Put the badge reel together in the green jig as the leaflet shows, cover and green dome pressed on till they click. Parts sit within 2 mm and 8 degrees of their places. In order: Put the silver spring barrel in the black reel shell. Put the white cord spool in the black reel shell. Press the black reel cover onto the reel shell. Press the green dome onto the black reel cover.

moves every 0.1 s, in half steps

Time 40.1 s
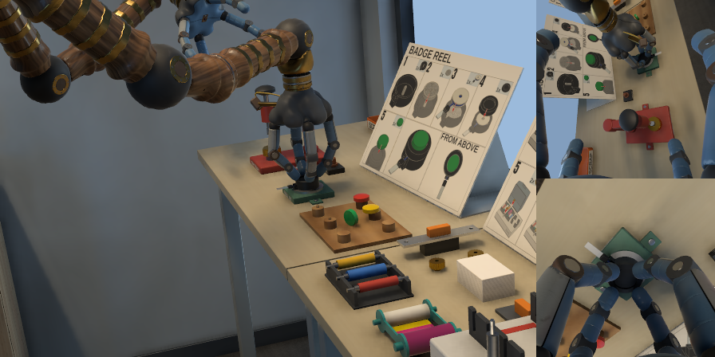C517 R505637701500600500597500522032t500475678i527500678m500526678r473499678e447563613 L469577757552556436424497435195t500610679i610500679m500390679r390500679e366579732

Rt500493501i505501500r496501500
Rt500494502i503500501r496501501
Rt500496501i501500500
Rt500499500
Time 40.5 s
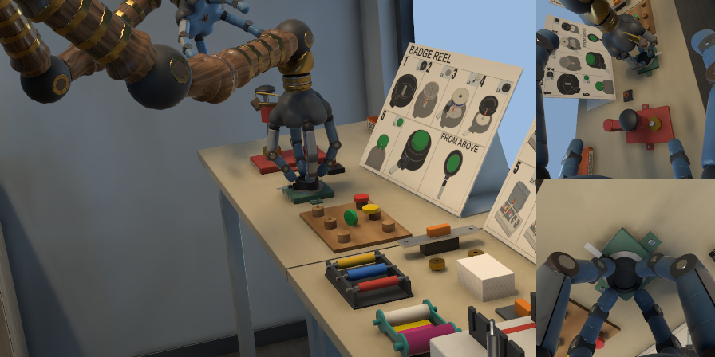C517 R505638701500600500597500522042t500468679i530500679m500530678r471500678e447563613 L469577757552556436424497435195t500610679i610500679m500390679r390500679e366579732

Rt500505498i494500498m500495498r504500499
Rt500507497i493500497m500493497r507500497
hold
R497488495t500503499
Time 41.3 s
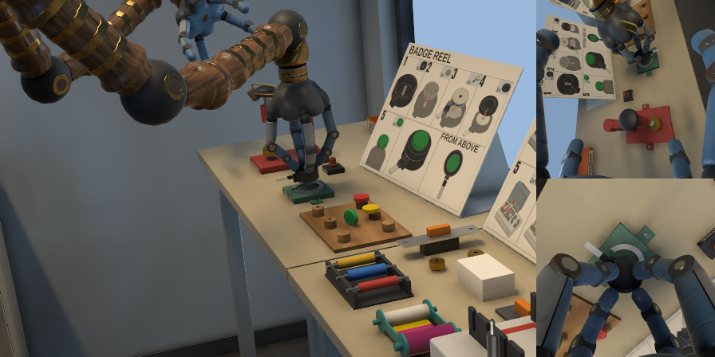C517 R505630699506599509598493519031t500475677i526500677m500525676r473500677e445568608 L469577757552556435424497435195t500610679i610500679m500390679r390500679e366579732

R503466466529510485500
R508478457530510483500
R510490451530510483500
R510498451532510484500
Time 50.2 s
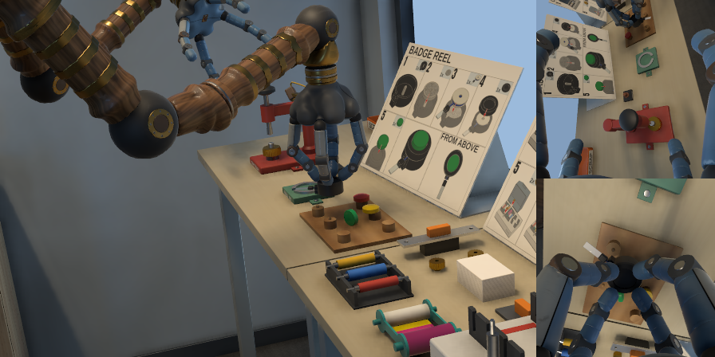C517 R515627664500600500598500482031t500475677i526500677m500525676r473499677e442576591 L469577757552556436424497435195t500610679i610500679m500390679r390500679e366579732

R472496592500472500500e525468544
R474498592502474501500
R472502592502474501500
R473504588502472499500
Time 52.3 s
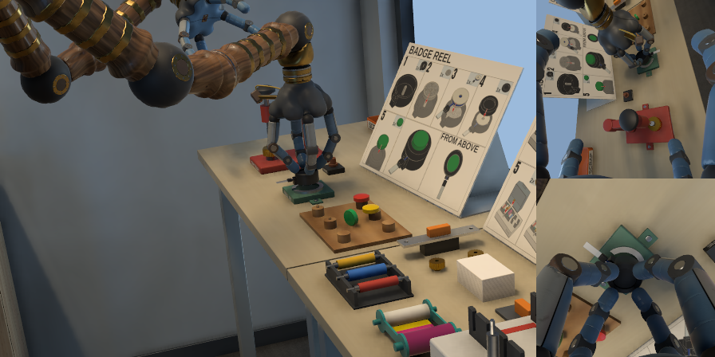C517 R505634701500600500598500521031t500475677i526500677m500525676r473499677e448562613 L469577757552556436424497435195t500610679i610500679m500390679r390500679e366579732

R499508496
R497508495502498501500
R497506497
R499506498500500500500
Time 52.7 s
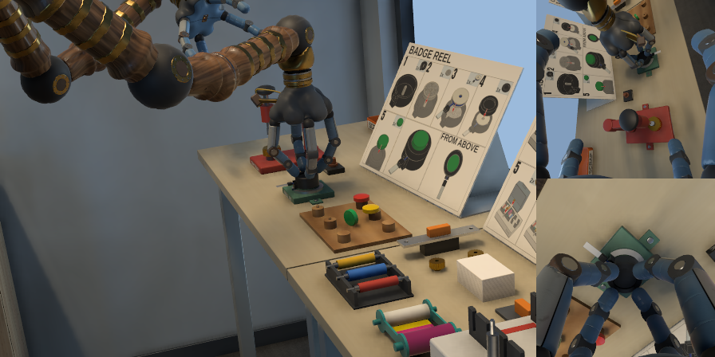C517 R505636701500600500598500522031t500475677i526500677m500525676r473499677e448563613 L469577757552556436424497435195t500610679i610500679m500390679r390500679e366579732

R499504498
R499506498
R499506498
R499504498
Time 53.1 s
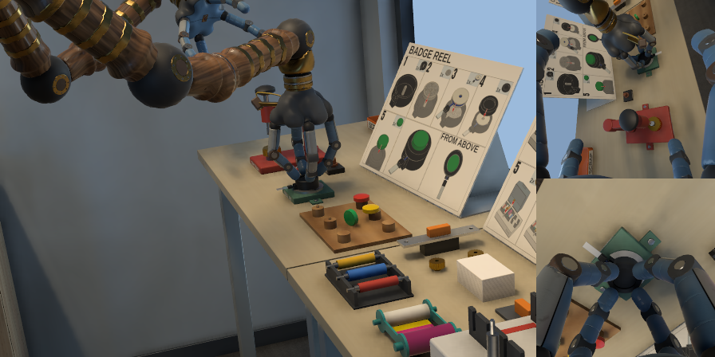C517 R505637701500600500598500522031t500475677i526500677m500525676r473499677e448562613 L469577756552556436424497435195t500610679i610500679m500390679r390500679e366579732

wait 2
Rt500499500i498500499m500499500r503501499
Rt500496501i502500500m500503501r499501500
Rt500493502i506500501m500507502r495501501
Rt500492502i508500502m500509503r493501502
Rt500493502r493501502
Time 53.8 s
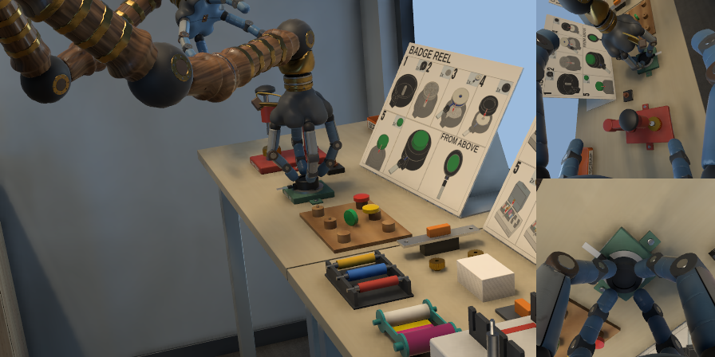C517 R505638701500600500598500522042t500469678i531500678m500530678r470500678e448562614 L469577757552556436424497435195t500610679i610500679m500390679r390500679e366579732

Rt500495501r496500501
Rt500499500m500501500
hold
hold
R499488498t500495500i506500500m500507500r494500500
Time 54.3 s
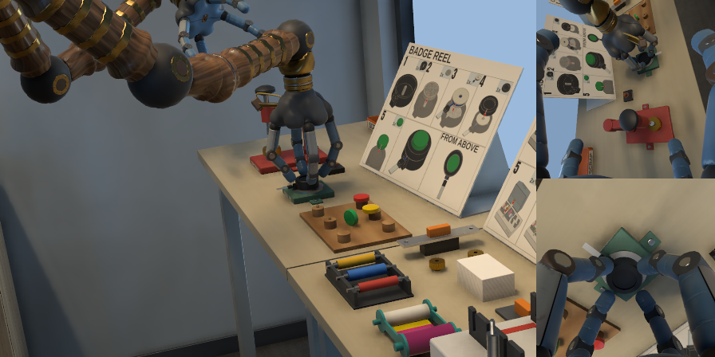C517 R505638701500600500598500522048t500465679i534500679m500533679r466500679e447562613 L469577757552556436424497435195t500610679i610500679m500390679r390500679e366579732

R499480496502500499500t500489500i512500500m500512500r489500500
R500470492508500494500t500486500i515500500m500515500r485500500
R499462487516500488500r489500500
R503460474524500482500
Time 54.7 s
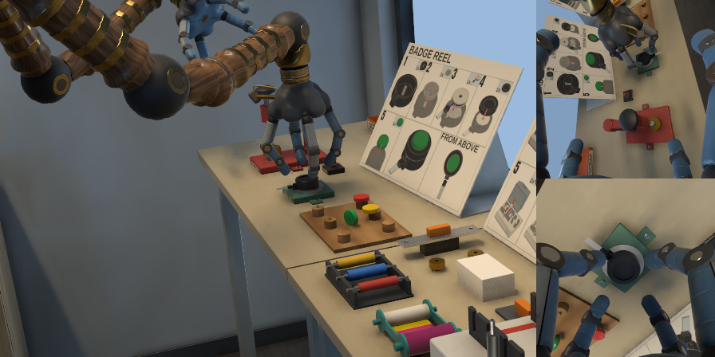C517 R506632700505600506597494522076t500452679i547500679m500547679r452500679e445568608 L469577757552556436424497435195t500610679i610500679m500390679r390500679e366579732

R507464462529500479500
R511478453529500477500
R515492448529500477500
R516500444529500477500
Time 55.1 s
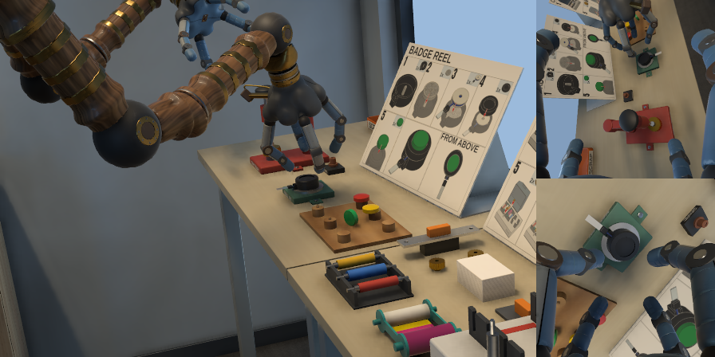C517 R509626692521594528595473518079t500451679i550500679m500549679r450500679e433582590 L469577756552556436424497435195t500610679i610500679m500390679r390500679e366579732

R516500444529500477500
R516502444530500475500
R516502444530502475500
R514502444523502477500
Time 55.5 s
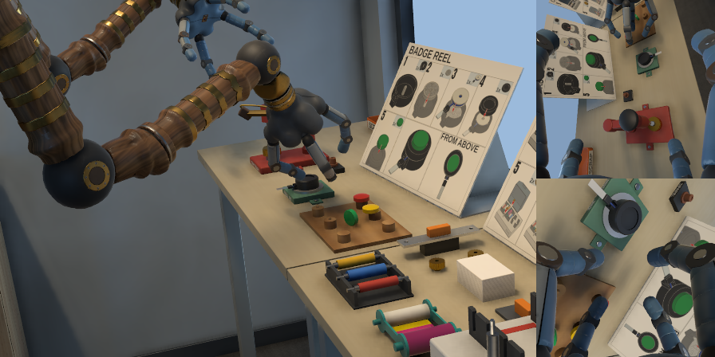C517 R512626682534582545589456511079t500451679i550500679m500549679r450500679e414591575 L469577757552556436424497435195t500610679i610500679m500390679r390500679e366579732

R516502444514502481500
R517500449496504491500
R518498451477506500500
R522496452469506506500
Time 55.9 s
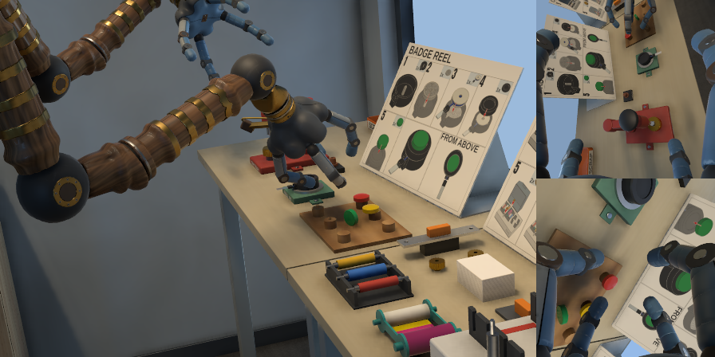C517 R517626669543578545585448509079t500451679i550500679m500549679r450500679e409593572 L469577756553556436424497435195t500610679i610500679m500390679r390500679e366579732

R521496450466506511500
R519496449463506514500
R518494451463506514500
R520494452465506515500
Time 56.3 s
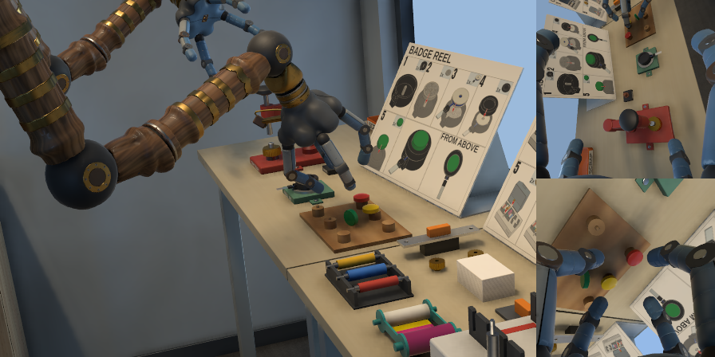C517 R521626658537590521589459518079t500451679i550500679m500549679r450500679e420590576 L469577756552556436424497435195t500610679i610500679m500390679r390500679e366579732

R520494452465506515500
R518494451463506514500e573468523
R517494453463506514500
R519494455465508515500
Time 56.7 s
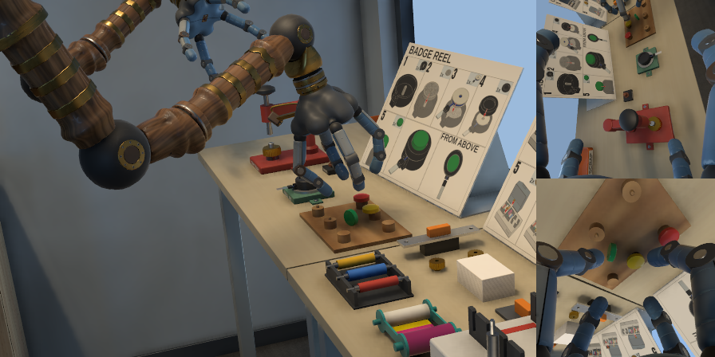C517 R525625648529596498593472523079t500451679i550500679m500549679r450500679e433584580 L469577757552556436424497435195t500610679i610500679m500390679r390500679e366579732

R515496463465506515500
R511500474470504512500
R507502483476504510500
R503500490
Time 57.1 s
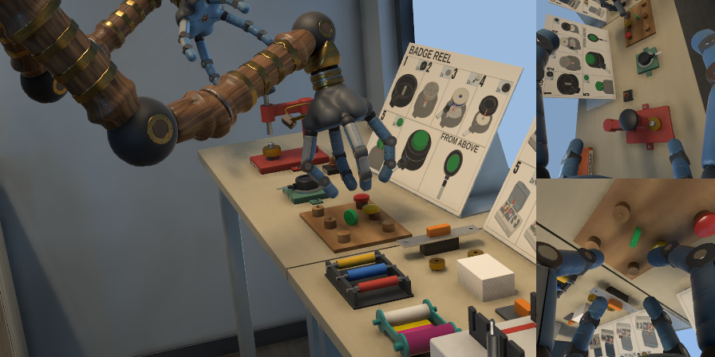C517 R528626640518594472596488524079t500451679i550500679m500549679r450500679e443578585 L469577757552556436424497435195t500610679i610500679m500390679r390500679e366579732

R499498496496502501500
hold
hold
R499510498
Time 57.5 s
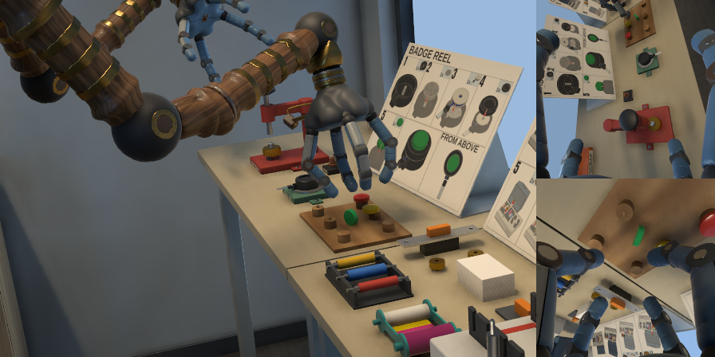C517 R528626639517594470597489523079t500451679i550500679m500549679r450500679e444577586 L469577756552556436424497435195t500610679i610500679m500390679r390500679e366579732

R499522498
R499530498
R499534498
R499532498
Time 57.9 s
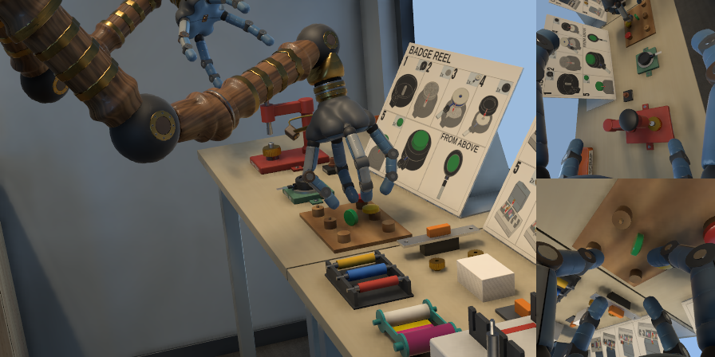C517 R528631640517594470597490523079t500451679i550500679m500549679r450500679e443578586 L469577757552556436424497435195t500610679i610500679m500390679r390500679e366579732

R499524498
R499516498
R499512498
R498506493
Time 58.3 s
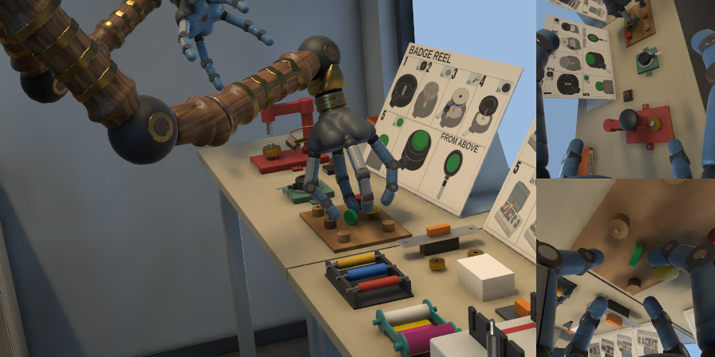C517 R528637640517594470597490523079t500451679i550500679m500549679r450500679e442578586 L469577757552556436424497435195t500610679i610500679m500390679r390500679e366579732

R496500486
R494498484
R494498486
R493498488
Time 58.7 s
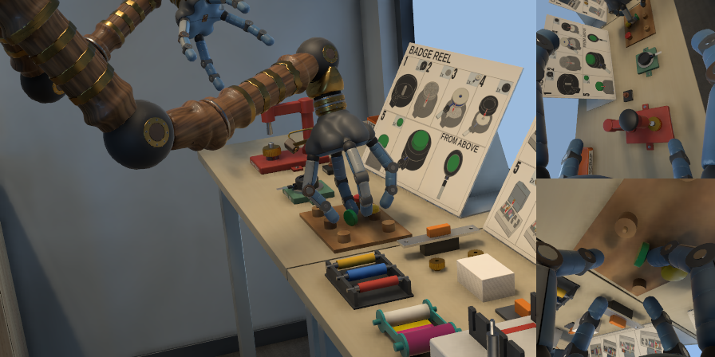C517 R527637637517594471597489523079t500451679i550500679m500549679r450500679e440580584 L469577756552556436424497435195t500610679i610500679m500390679r390500679e366579732

R496498486
R496500486
R494498486502500501500t500502500i498500500m500497500r503500500
R495492488507500504500t500508500i492500500m500492500r508500500
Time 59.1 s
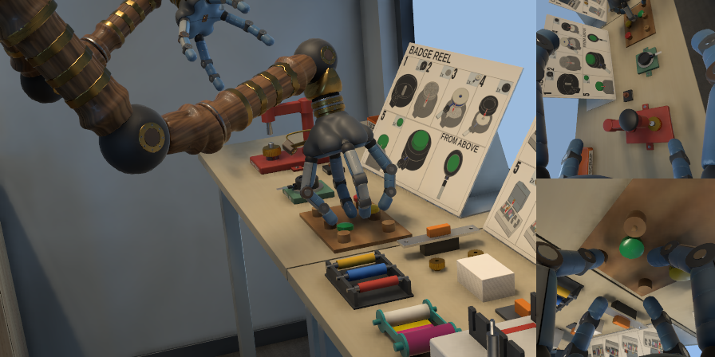C517 R526637635517594471597489523079t500451679i550500679m500549679r451500679e439581583 L469577757552556436424497435195t500610679i610500679m500390679r390500679e366579732

R498486493514500508500t500511500i488500500m500488500r512500500
R499480498520500512500t500511500i488500500m500488500r512500500
R498476501521500514500t500512500i488500500m500488500r512500500
R496476507523500515500t500511500i488500500m500488500r512500500
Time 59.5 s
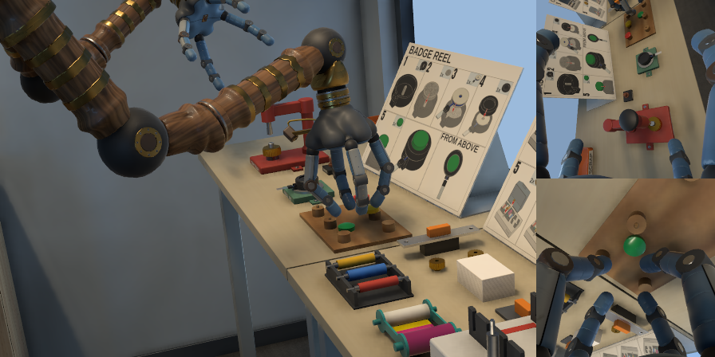C517 R526634634511598482597493522055t500463679i538500679m500537679r462500679e439581581 L469577756552556436424497435195t500610679i610500679m500390679r390500679e366579732

R492480512523500513500t500505500i495500500m500495500r505500500
R488490513521500512500t500503499i494500498m500493498r507500498
R488498511516500511500t500502500i497500500m500497500r503500500
R494500507509500507500t500501500i499500500m500498500r502500500
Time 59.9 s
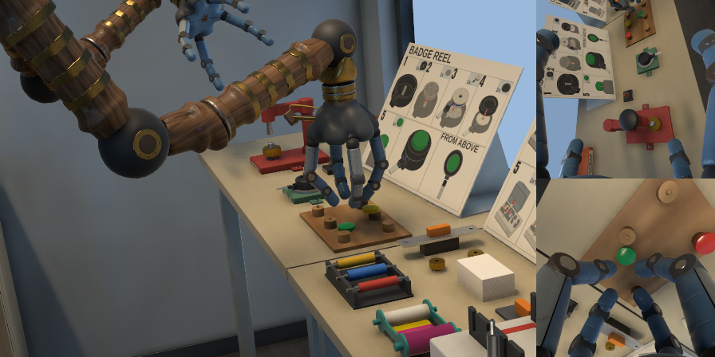C517 R523631638501600499598500522036t500471678i528500678m500527678r472500678e439581580 L469577756552556436424497435195t500610679i610500679m500390679r390500679e366579732

Rt500503499i495500498m500495498r505500498
Rt500503500i497500500m500498500r502500500
Rt500502500i497500499m500496499r504500499
Rt500500501i501500501m500501501r500500501
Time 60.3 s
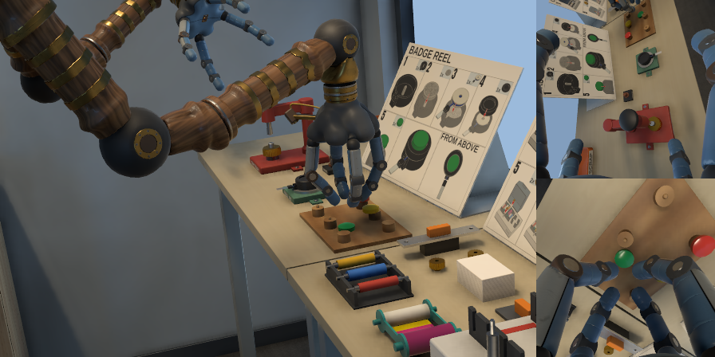C517 R523631639499600500598501522031t500474678i525500678m500525678r475500678e439581580 L469577757552556436424497435195t500610679i610500679m500390679r390500679e366579732

R499500498501502498500t500501499i499500499m500498499r502500499
R494510498501508498500t500501500i500500501m500501501r499500501
R489524501500512500500t500502499i498500499m500497499r503500499
R489534501t500505498i493500497m500493497r507500497
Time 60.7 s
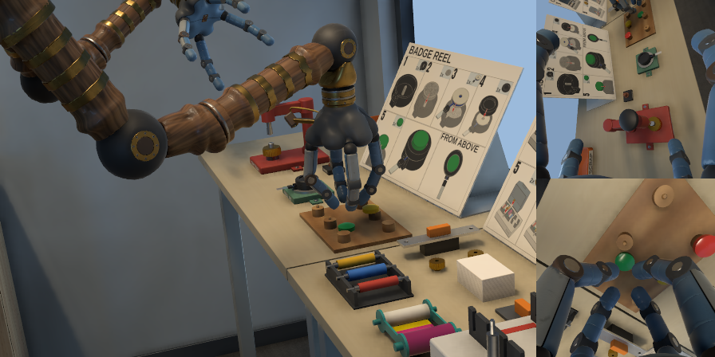C517 R522634639500600500599500517029t500475678i525500678m500524678r476500678e438582580 L469577756552556436424497435195t500610679i610500679m500390679r390500679e366579732

R492538500t500499501i500500501m500501501r499500501
R494534500501500498500
R496528499t500497502m500505502r495500502
R497518497
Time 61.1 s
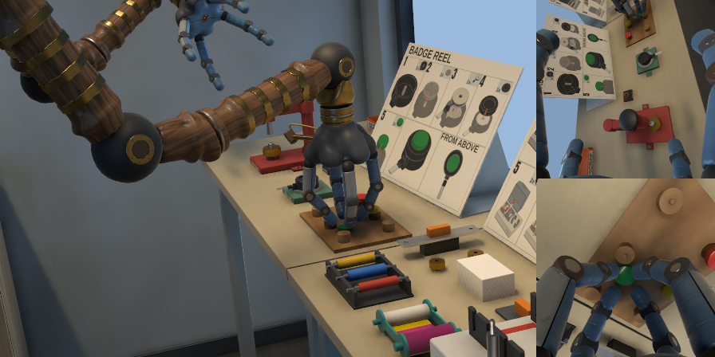C517 R521642640500600500599500516030t500475679i524500679m500524679r476500679e436583580 L469577757552556436424497435195t500610679i610500679m500390679r390500679e366579732

R499510498
hold
R499500498
Rt500503500i497500500m500497500r503500500
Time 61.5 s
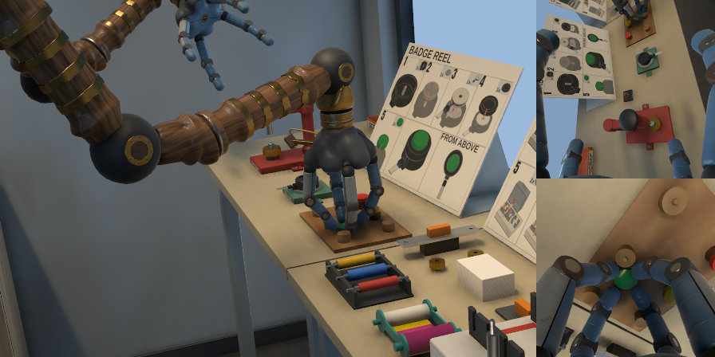C517 R521643640500600500599500516031t500475679i524500679m500525679r475500679e436583579 L469577757552556436424497435195t500610679i610500679m500390679r390500679e366579732

Rt500506500i495500500m500495500r505500500
Ri495500500
Rt500505500i495500500m500495500r505500500
Rt500503498i496500498m500496498r504500498
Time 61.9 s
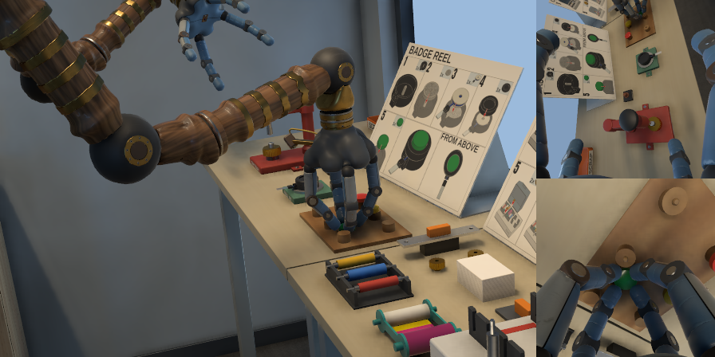C517 R521643640501600500599499516022t500479680i521500680m500521680r479500680e435583579 L469577757552556436424497435195t500610679i610500679m500390679r390500679e366579732

Rt500505496i492500495m500492495r508500495
hold
Rt500505498i492500496m500493497r507500497
Rt500504499i492501497m500493497r508500497
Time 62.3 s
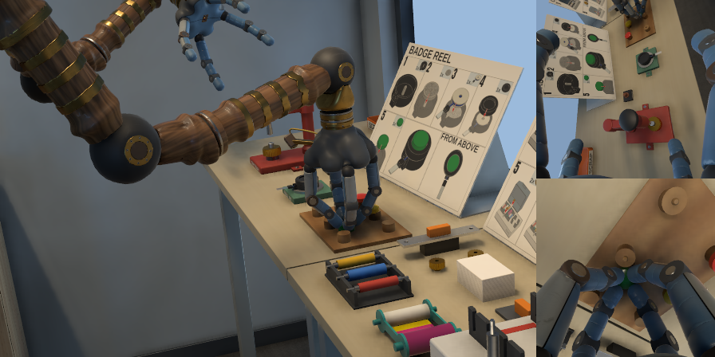C517 R521643640501600500599499516014t500484676i518499677m500518677r481500677e436583579 L469577757552556436424497435195t500610679i610500679m500390679r390500679e366579732

Rt500504499i491501496m500492497r509500496
Rt500505498i490501495m500491496r510500495
Rt500506497i489501494m500490495r511500494
R499492498i487501493m500489493r512500493
R498480499t500507496m500488493r513500493
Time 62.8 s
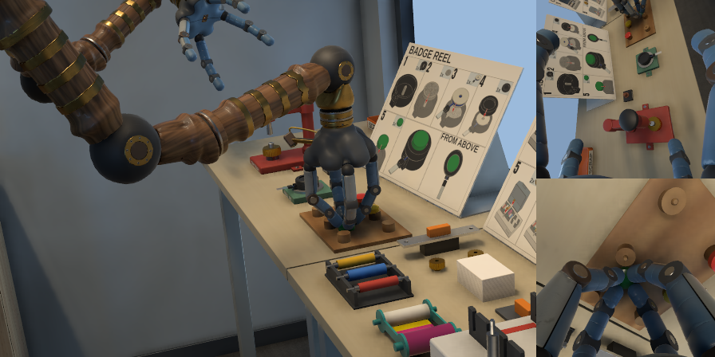C517 R521642640500600500599500516014t500484677i518498678m501517677r482500678e436583579 L469577757552556436424497435195t500610679i610500679m500390679r390500679e366579732

R498462506
R496450515
R487454540500498500500
R479464567
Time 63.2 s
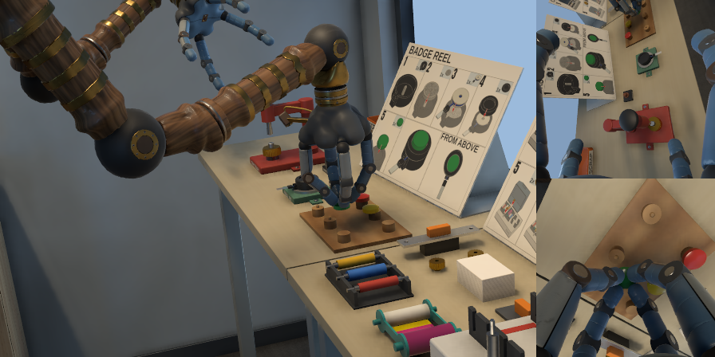C517 R520634644501600500599499516014t500484677i518498678m501517677r482500678e437582582 L469577756552556436424497435195t500610679i610500679m500390679r390500679e366579732

R476480585499498502500
R475492597499496502500
R472498598500496500500
R470496598
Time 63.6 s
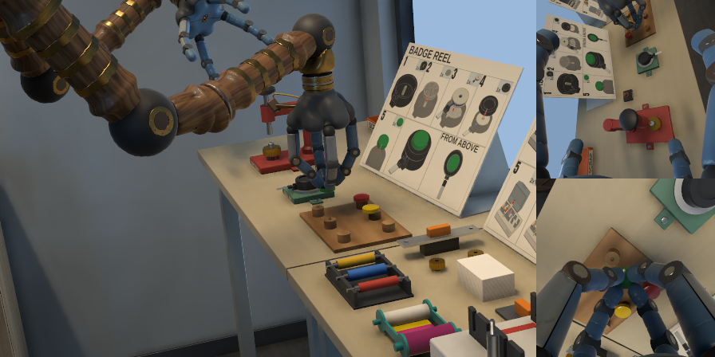C517 R514631668500600499598500519014t500484677i518498678m501517677r482500678e442577592 L469577757552556436424497435195t500610679i610500679m500390679r390500679e366579732

R470494598502498499500
R472494598
R474492592502498501500
R474492584502496501500
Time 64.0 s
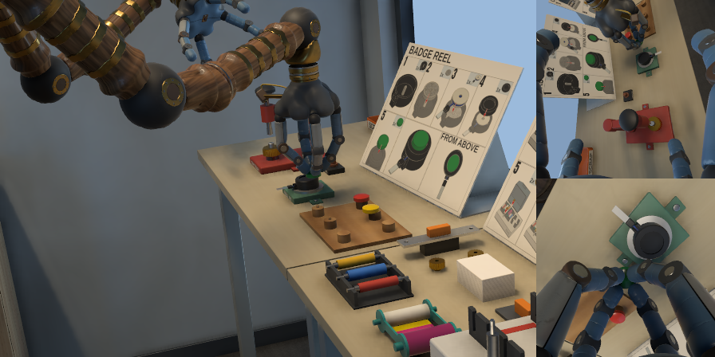C517 R508630688500600499598500520014t500484677i518498678m501517677r482500678e445569606 L469577757552556436424497435195t500610679i610500679m500390679r390500679e366579732

R478496569
R483502551502498499500
R491508531
R494510513502498499500
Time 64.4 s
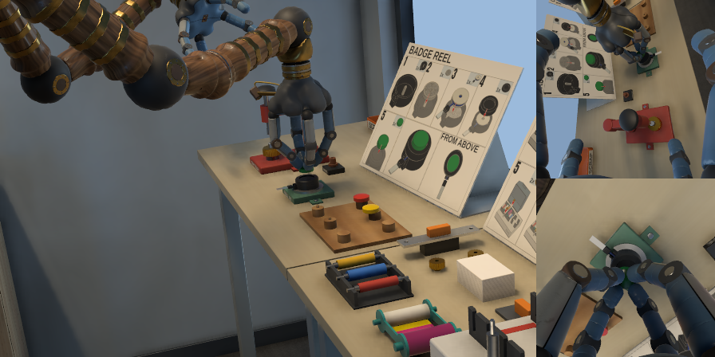C517 R505631700500600499598500522014t500484677i518498678m501517677r482500678e445563614 L469577757552556436424497435195t500610679i610500679m500390679r390500679e366579732

R498506501
hold
R499498496502500501500
hold
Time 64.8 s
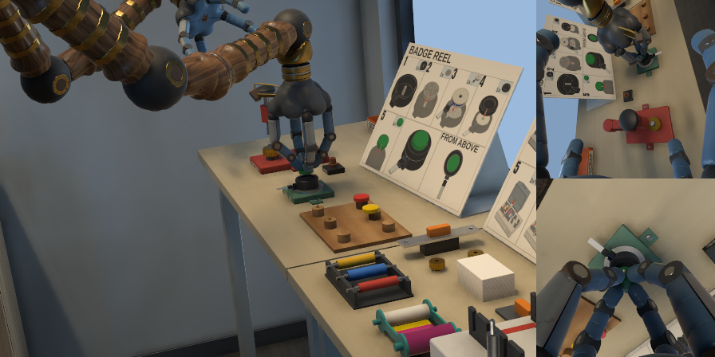C517 R505632701500600500597500522014t500484677i518498678m501517677r482500678e445563614 L469577756552556436424497435195t500610679i610500679m500390679r390500679e366579732

R499500498
R499504498
R499508498499500502500
R499508496
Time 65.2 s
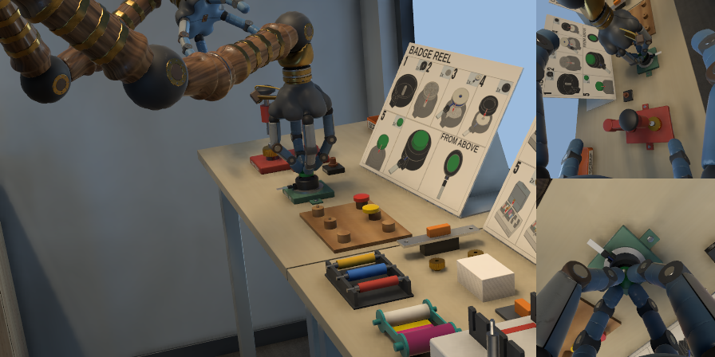C517 R505634701499600500597501522014t500484677i518498678m501517677r482500678e445563615 L469577757552556436424497435195t500610679i610500679m500390679r390500679e366579732

R499506498
R499506498
R499506498
R499506498
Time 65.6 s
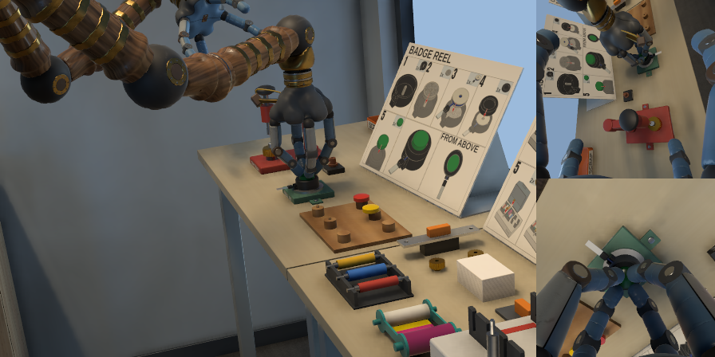C517 R505636701499600500597501522014t500484677i518498678m501517677r482500678e445563615 L469577757552556436424497435195t500610679i610500679m500390679r390500679e366579732

R499508498
R499512498
R497518497
R497522497
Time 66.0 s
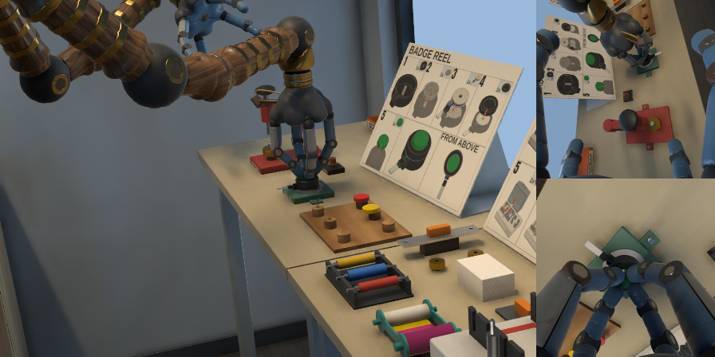C517 R505636701500600500597500522014t500484677i518498678m501517677r482500678e445562615 L468577756553556436424497435195t500610679i610500679m500390679r390500679e366579732

R499524496
R497524495
hold
hold
R497514495
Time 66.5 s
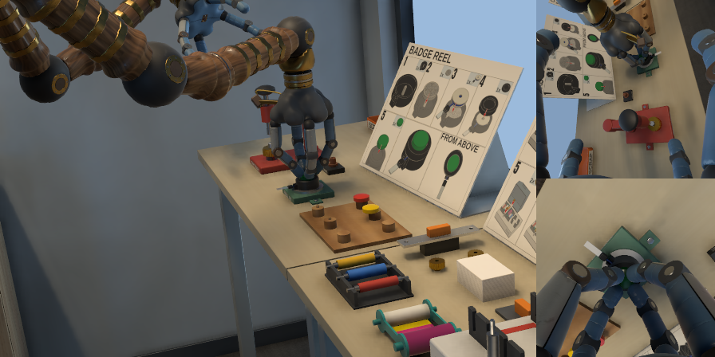C517 R505636701500600500597500522014t500484677i518498678m501517677r482500678e446562615 L469577756552556436424497435195t500610679i610500679m500390679r390500679e366579732

R497504495
R497498495
R497494497
hold
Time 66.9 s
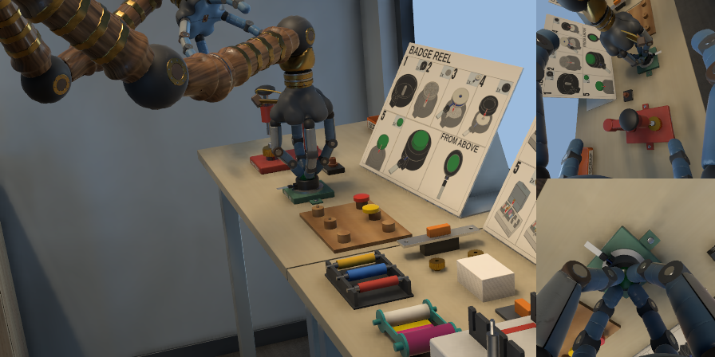C517 R505636701499600500597501522014t500484677i518498678m501517677r482500678e445563615 L469577757552556436424497435195t500610679i610500679m500390679r390500679e366579732

R499494498
hold
hold
R499504498
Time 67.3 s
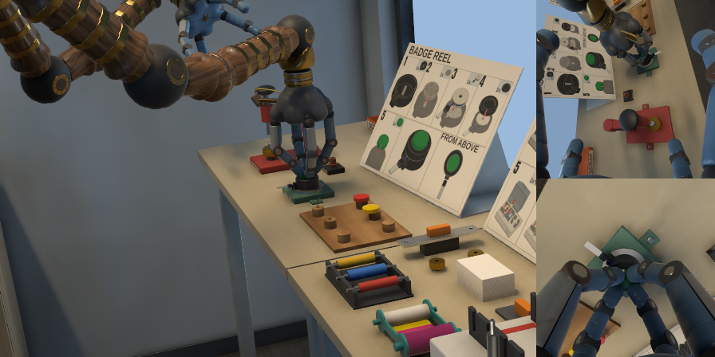C517 R505635701499600500597501522014t500484677i518498678m501517677r482500678e445563615 L469577757552556436424497435195t500610679i610500679m500390679r390500679e366579732

R499508498i487502493
R499506498t500503498i492502495m499493496r508500495
Rt500496500i501502499m499502500r499500499
Rt500491502i507502501m499508502r493500501
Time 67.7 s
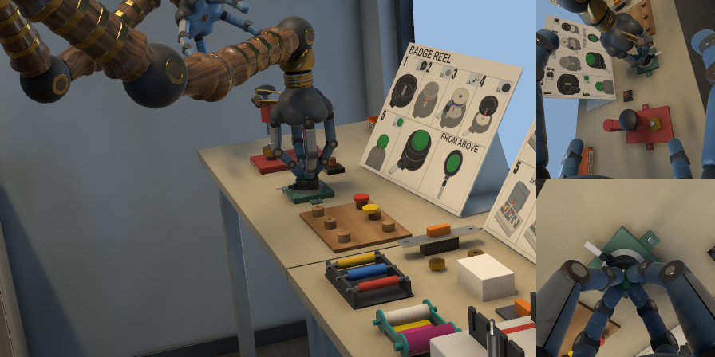C517 R505636701499600500597501522015t500483677i518498677m500517677r481500677e445563615 L469577756552556436424497435195t500610679i610500679m500390679r390500679e366579732

Rt500490502i509502501m499509502r492500501
Rt500491502i510502502m500510502r491500502
Rt500494501i505501501m500504501r494500502
R497500495t500496501m500504501r498500501
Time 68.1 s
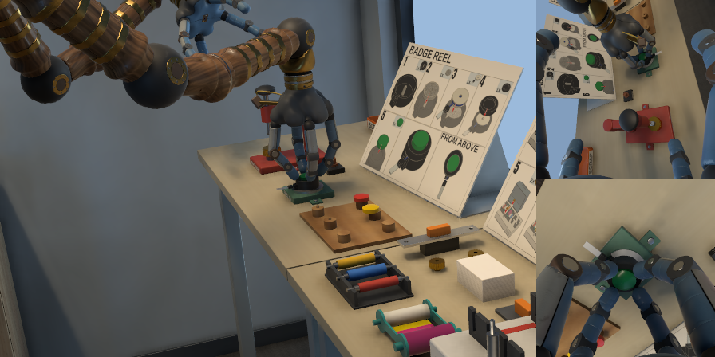C517 R505637701499600500597501522035t500472679i527500679m500526679r474500678e445563615 L469577757552556436424497435195t500610679i610500679m500390679r390500679e366579732

Rt500501500i500500501m500500501
Ri499500500m500499500
Rr498500502
Rt500501500
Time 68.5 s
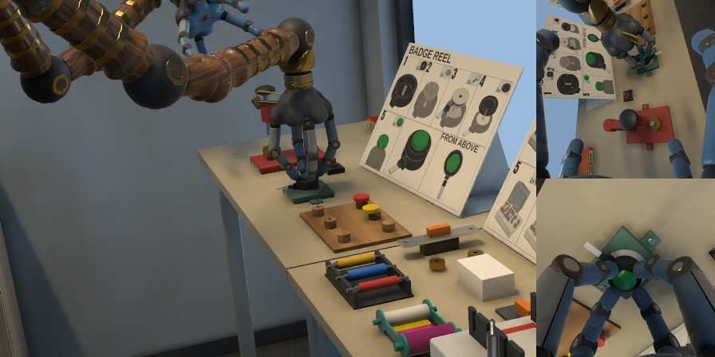C517 R505637701500600500597501522033t500473679i526500679m500526679r475500678e445563615 L469577757552556436424497435195t500610679i610500679m500390679r390500679e366579732

hold
R499498498t500497500i503500500m500503500r494500502e508492500
R497488497t500492500i508500500m500509500r487500502
R497474495502500499500t500487500i514500500m500514500r479499501
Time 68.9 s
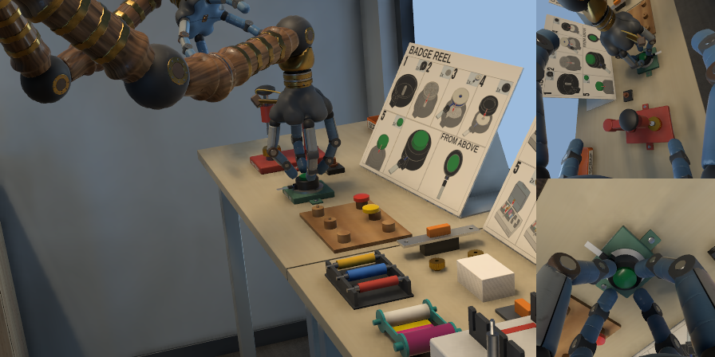C517 R505635701500600500597500522043t500468679i531500679m500531679r467500680e446563614 L469577757552556436424497435195t500610679i610500679m500390679r390500679e366579732

R495462495510500494500t500484500i517500500m500517500r481499499
R492456491517500490500t500484500i517500500m500516500r486500499
R488450484525500486500m500511500
R485446479530500483500t500495500
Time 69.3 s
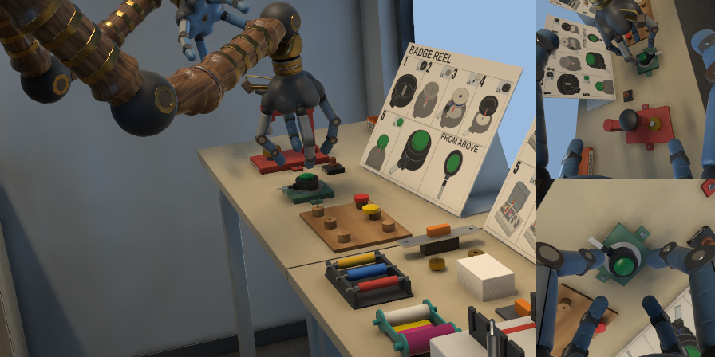C517 R504626700507599512597491522076t500452679i548500679m500547679r451500679e441572605 L469577757552556436424497435195t500610679i610500679m500390679r390500679e366579732

R482446476532500482500
R480448474533500480500m500501500
R477452471533500480500
R475454470532500482500
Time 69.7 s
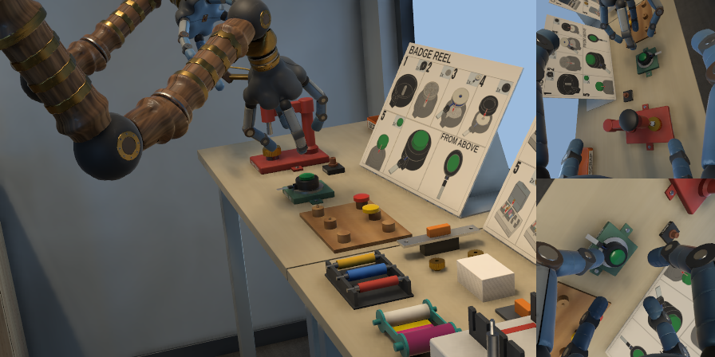C517 R500615695521591536594472517080t500450679i550500679m500549679r450500679e427584590 L469577756552556436424497435195t500610679i610500679m500390679r390500679e366579732

R476460468532500482500
R479468471532500482500
R486476477528500483500
R490484485522500488500
